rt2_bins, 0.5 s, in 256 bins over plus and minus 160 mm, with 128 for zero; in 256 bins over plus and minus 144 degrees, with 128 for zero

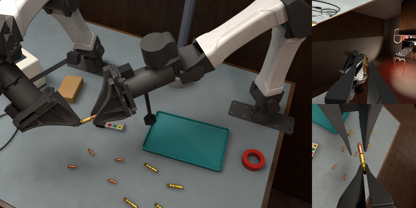R 424 -104 210, 6 62 -78, 69 54 48, 8. L 394 -70 202, 68 -70 -19, 73 65 23, 26. Camera 740 208 736, -61 -24 -75, -38 93 1

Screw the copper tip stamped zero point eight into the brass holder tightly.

0 128 128 128 128 128 128 255 129 127 134 83 168 120 165
